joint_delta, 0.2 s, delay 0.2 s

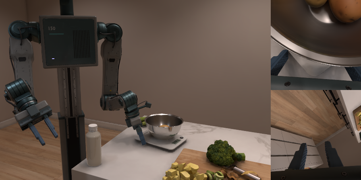R joints 26 -1 97 24 -82 -3, 708 -145 191, 59 43 -68, -27 90 33, 36. L joints -2 -4 112 -23 -106 -107, 436 285 19, 5 31 -95, 99 -17 0, 110. Torso joints 939. Camera 1569 -141 552, -92 32 -23, 33 94 0

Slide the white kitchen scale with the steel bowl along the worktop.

R500499499499500500500 L474554522538516484500
